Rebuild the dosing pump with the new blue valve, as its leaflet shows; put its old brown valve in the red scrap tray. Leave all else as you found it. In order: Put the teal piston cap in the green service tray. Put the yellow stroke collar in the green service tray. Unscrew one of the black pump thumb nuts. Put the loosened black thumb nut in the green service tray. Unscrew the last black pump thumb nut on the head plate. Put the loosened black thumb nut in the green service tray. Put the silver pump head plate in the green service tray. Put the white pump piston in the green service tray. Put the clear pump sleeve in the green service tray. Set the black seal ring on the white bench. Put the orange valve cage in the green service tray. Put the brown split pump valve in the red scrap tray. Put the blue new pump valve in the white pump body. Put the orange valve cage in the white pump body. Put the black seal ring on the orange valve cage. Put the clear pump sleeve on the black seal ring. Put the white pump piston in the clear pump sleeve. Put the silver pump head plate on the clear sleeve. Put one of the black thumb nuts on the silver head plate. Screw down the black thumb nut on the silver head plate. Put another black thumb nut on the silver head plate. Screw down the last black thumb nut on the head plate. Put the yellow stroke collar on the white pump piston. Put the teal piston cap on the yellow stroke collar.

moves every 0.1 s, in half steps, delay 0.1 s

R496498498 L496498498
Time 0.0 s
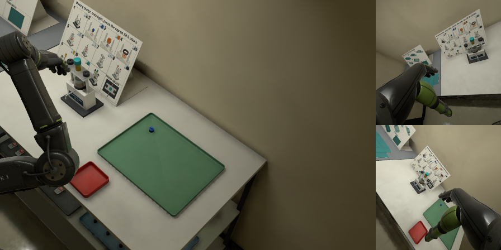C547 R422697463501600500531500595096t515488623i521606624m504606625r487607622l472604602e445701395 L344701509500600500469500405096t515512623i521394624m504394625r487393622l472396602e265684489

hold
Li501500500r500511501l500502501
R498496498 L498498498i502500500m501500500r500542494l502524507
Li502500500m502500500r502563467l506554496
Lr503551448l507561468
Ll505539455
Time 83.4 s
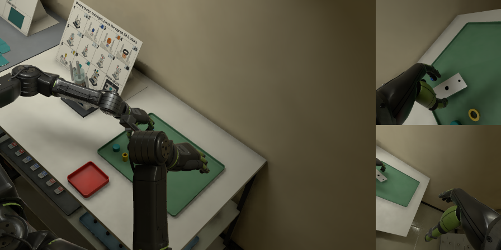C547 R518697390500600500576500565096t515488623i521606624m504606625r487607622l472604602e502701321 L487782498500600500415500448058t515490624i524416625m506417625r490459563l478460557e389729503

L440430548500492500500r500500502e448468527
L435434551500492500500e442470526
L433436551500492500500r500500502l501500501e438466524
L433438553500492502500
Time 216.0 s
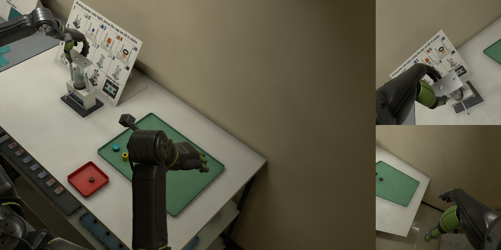C547 R518697391501600500576500565096t515488623i521606624m504606625r487607622l472604602e502701321 L425742550500600500435500424046t516484625i524423625m507423625r490457556l478458551e338717510

hold
L498506498
L496514498
L496516500
L498512500t500488498m499506498
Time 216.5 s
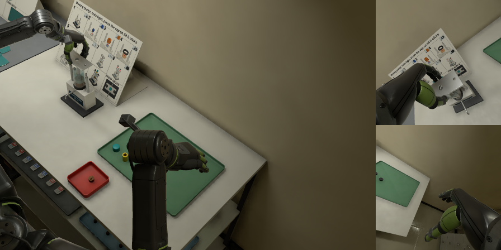C547 R518697391501600500576500565096t515488623i521606624m504606625r487607622l472604602e502701321 L424745551500600500435500424046t516484625i524423625m507423625r490457556l478458551e337718509

L500506498
hold
hold
hold
L500508498
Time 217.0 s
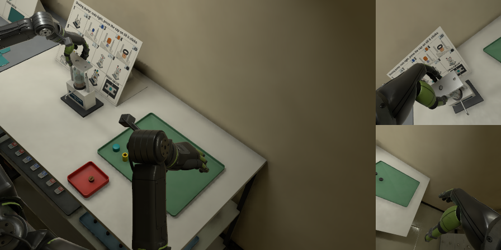C547 R518697391501600500576500565096t515488623i521606624m504606625r487607622l472604602e502701321 L424746551500600500435500424046t515484624i524423625m506424625r490457556l478458551e337718509

L498520498
L498524498
L500520498
L500516498
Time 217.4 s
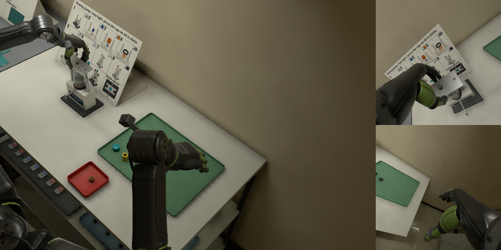C547 R518697391501600500576500565096t515488623i521606624m504606625r487607622l472604602e502701321 L424751551500600500435500424046t515484624i524423625m506424625r490457556l478458551e336720509

L498510498t499488498m500505499
L498504498
hold
hold
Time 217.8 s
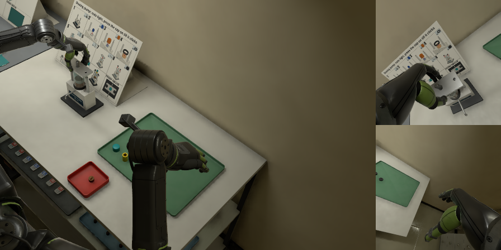C547 R518697391501600500576500565096t515488623i521606624m504606625r487607622l472604602e502701321 L424753551500600499435500424046t514484624i524423625m506423625r490457556l478458551e336720509

hold
L500502498
L500508496
L500510496
L498508498
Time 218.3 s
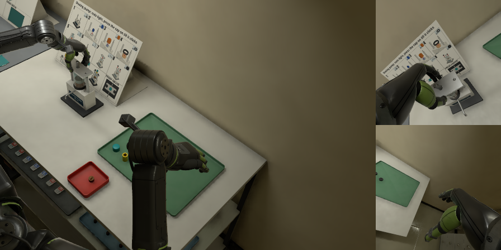C547 R518697391501600500576500565096t515488623i521606624m504606625r487607622l472604602e502701321 L425755550500600500435500424046t514484624i524424625m506423625r490457556l478458551e336721509

L498504498
hold
hold
L500504498
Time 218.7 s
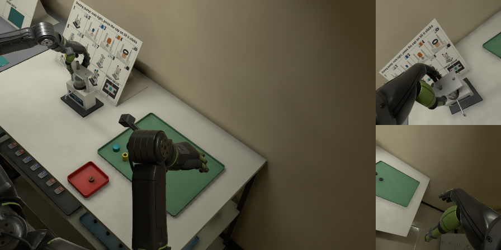C547 R518697391501600500576500565096t515488623i521606624m504606625r487607622l472604602e502701321 L425756550500600500435500424046t514484624i524424625m506423625r490457556l478458551e336721509

L500508498
L498508498
hold
hold
Lt501494500i500503500m500503500
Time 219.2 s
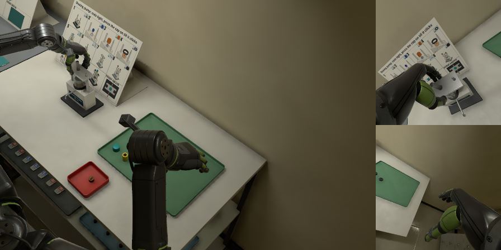C547 R518697390501600500576500565096t515488623i521606624m504606625r487607622l472604602e502701321 L425757550500600500435500424046t514484624i524423625m506423625r490457556l478458551e336721508

L498498498t500501500i500501500m500501500
Lt500502500i500498500m500498500
L500496498t500504500i500496500m500496500
Lt500505500i500494500m500494500r500501502l500501501
L498490498r500503503l500500503
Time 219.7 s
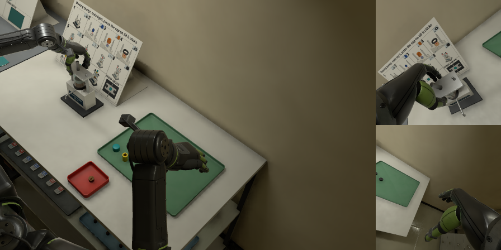C547 R518697391501600500576500565096t515488623i521606624m504606625r487607622l472604602e502701321 L425757550500600499435500424056t514489624i524418625m506418625r490458557l478459552e336721509

L498474498t501502500r500502506l500501503
L498454498r500501504l501502506
L500436498
L504430496500502500500r500500502l500500503
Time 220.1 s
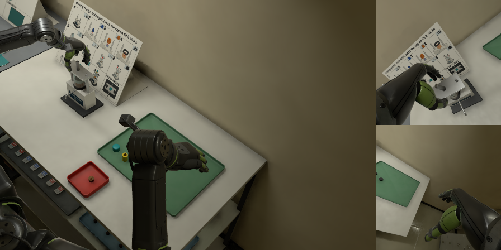C547 R518697391501600500576500565096t515488623i521606624m504606625r487607622l472604602e502701321 L424748550500600500435500424059t515490624i524417625m506416625r490460562l479461557e337719509

L522442480500506500500r500500502l500500502e525480508
L545462463500510500500r500500502
L563496450500512500500r500500502
L576528440500512500500r500500502
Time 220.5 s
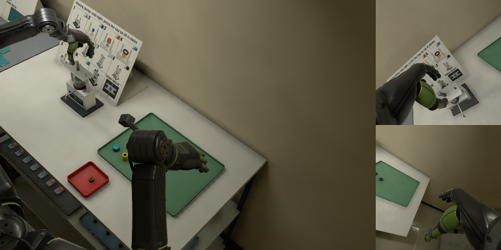C547 R518697391501600500576500565096t515488623i521606624m504606625r487607622l472604602e502701321 L436742542500600499429500430059t515490624i524417625m506416625r490460564l478461559e344717511

L578546438500510500500r500500502
L576548440500510500500
L574550440502510500500
L573554441502510500500
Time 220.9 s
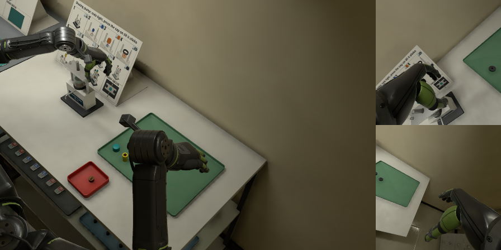C547 R518697391501600500576500565096t515488623i521606624m504606625r487607622l472604602e502701321 L451752530500600500424500434059t515490624i524417625m506416625r490460566l478461559e357723511

L571556441500510500500e558522494
L569558445500510498500
L569560447500510498500
L567564447500510500500
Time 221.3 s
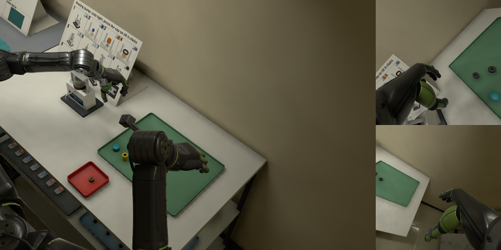C547 R518697390501600500576500565096t515488623i521606624m504606625r487607622l472604602e502701321 L469767516500600500419500441059t515490624i524417625m506416625r490460566l478461559e370728509

L565568447500510500500
L563568448500510498500
L560570452500510498500
L554570456500510498500
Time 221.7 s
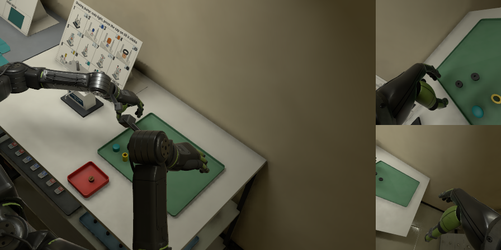C547 R518697390501600500576500565096t515488623i521606624m504606625r487607622l472604602e502701321 L483783505500600499415499448059t515490624i524417625m506416625r490460566l478461559e383736504

L535558472500508498500e534522479
L513544487
L500522498502502498500
L496508500
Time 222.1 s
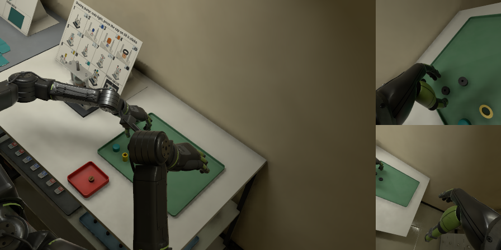C547 R518697390501600500576500565096t515488623i521606624m504606625r487607622l472604602e502701321 L486791502500600500413500451059t515490624i524417625m506416625r490460566l478461559e387740500

hold
L498498500
hold
hold
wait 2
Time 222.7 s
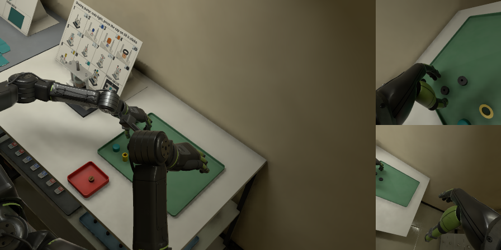C547 R518697390501600500576500565096t515488623i521606624m504606625r487607622l472604602e502701321 L486791502500600500413500451059t515490624i524417625m506416625r490460566l478461559e387741500

hold
hold
L496498500
hold
L496498500
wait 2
L494512501t500488500i500512500m500512500
L492526501
L494530501t500489500i500512500m500512500
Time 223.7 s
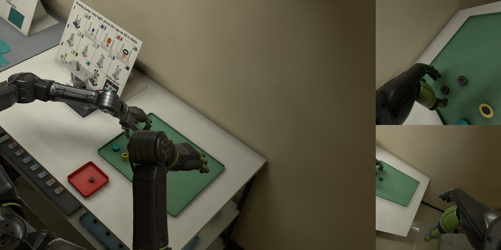C547 R518697390501600500576500565096t515488623i521606624m504606625r487607622l472604602e502701321 L486793502500600500413500451047t515484625i524423625m506422626r490460566l478461559e387742500

L496524500500500500500t500498500i500501500m500501500
L496512498t500493499i500503500m500503499r500500498l501500499
Lt500501500i500501500m500501500r500500501l501500500
L498498500t500495499i500504499m500505499r500500499
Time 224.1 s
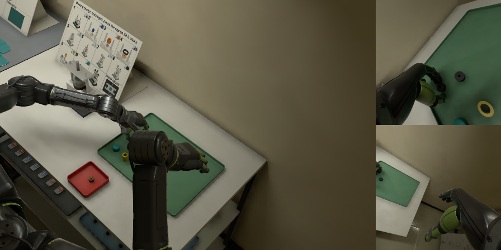C547 R518697390501600500576500565096t515488623i521606624m504606625r487607622l472604602e502701321 L485798502500600500413500451032t515476624i524429625m506429625r490460565l479461559e386744500

Lt500501500i500501500m500499500r500500501l500500501
Lt500495500i500502500m500501500r500500499l500500499
Lt500497501i500503501m500504501r500500501l500500501
L498500500i500504500m500504500
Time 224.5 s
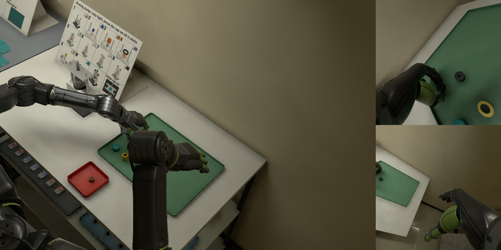C547 R518697390501600500576500565096t515488623i521606624m504606625r487607622l472604602e502701321 L485798502500600500413500451026t515473624i524433625m506432625r490460565l479461559e386744500

Lt500496500i500505500m500505500l500500501
Lt500495500i500506500m500505500
Lt500499500i500503500m500505500
Lt500495498i499502499m500502499r500500499l500500499
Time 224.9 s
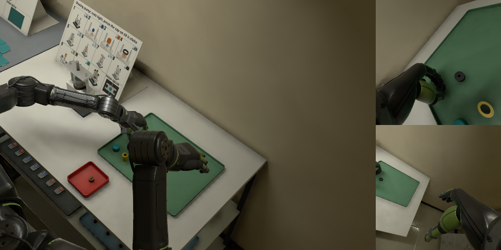C547 R518697390501600500576500565096t515488623i521606624m504606625r487607622l472604602e502701321 L485798502500600500413500451021t515472625i524437626m506436626r490460566l479461560e387744499

Lt501488496i499503498m500503497r500500497l500500497
Lt501483495i499505498m500505497l501500497
Lt501485496i499506498r500500497
Lt501487496i499507498r500500497l501499497
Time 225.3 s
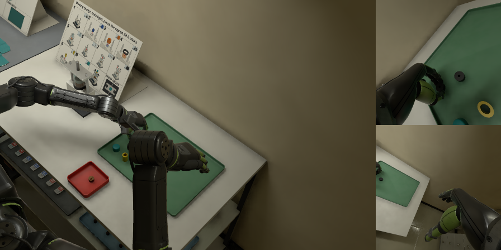C547 R518697390501600500576500565096t515488623i521606624m504606625r487607622l472604602e502701321 L485798502500600500413500451019t515470624i524436625m506435625r490460563l479461557e387744499

L498494500m499507497
L498478500r500500497
L494460501500498500500r500500497l500500498
L483438510500494500500
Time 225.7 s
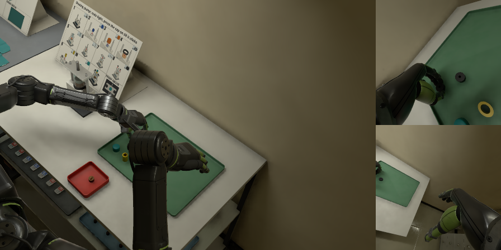C547 R518697390501600500576500565096t515488623i521606624m504606625r487607622l472604602e502701321 L485794502500600500413500450019t515470624i524436625m506436625r490460560l479460554e386742500

L470420521500490500500m500506498r500499497l500500498
L453418535500488500500e467458527
L442424544500488500500
L436428548498488500500t501487497r500499499l500499499
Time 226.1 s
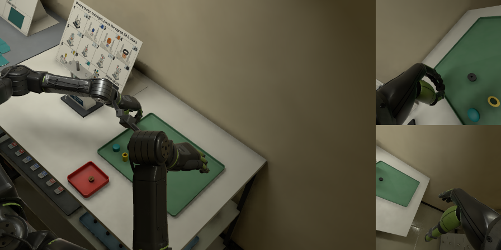C547 R518697390501600500576500565096t515488623i521606624m504606625r487607622l472604602e502701321 L476777510500600500418501443019t515470624i524436625m506436625r490459557l479460552e378734506

L436430548498488500500
L434432549500488502500
L434432549500490502500r499499499l500499499
L433434551500490500500
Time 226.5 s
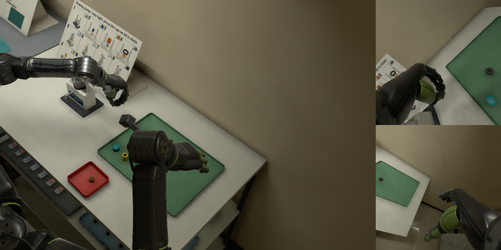C547 R518697390501600500576500565096t515488623i521606624m504606625r487607622l472604602e502701321 L462763520500600500423500436019t515470624i524436625m506436625r490458556l478459551e367728510

L431436551500488500500
L431438553500488500500e448468507
L431440553500488500500e452466505
L429442553500488500500
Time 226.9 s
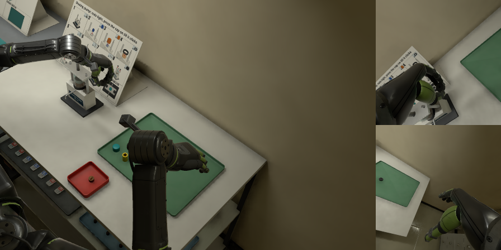C547 R518697390501600500576500565096t515488623i521606624m504606625r487607622l472604602e502701321 L448749532500600500429500429019t515470624i524436625m506436625r490458556l478458551e355721511

L429446553500488502500
L427448555498486502500
L425448556500486500500
L425452558500488500500
